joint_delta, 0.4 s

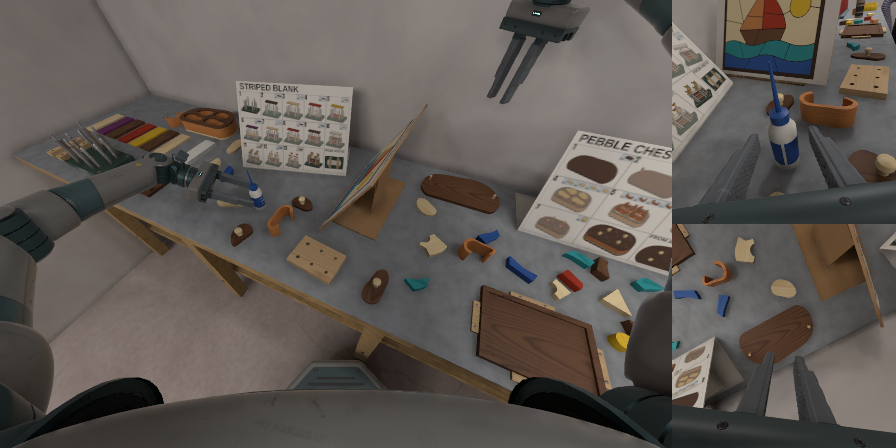R joints 109 38 -91 54 -84 107 -100, 731 -410 338, 0 0 -100, 88 47 0, 26. L joints 67 53 -84 69 -30 68 -97, 662 277 59, 3 -90 -44, -100 -3 0, 66. Torso joints 741. Base. Head 0 52. Camera 132 1 580, 62 0 -79, 0 -100 0

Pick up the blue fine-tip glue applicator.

L491489500513494474506500 B500500500
